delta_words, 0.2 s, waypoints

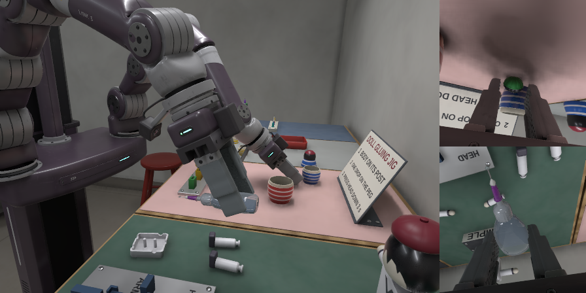R 26 178 345, 44 89 -15, 31 0 95, 38. L 201 299 708, 72 69 3, -4 1 100, 32. Base. Camera 324, 0 30 95, 100 -1 0

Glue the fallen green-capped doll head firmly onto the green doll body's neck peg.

R right 0 tipaway 0 close 1 L right 2 down 5 near 1 tipaway 0 B500500500
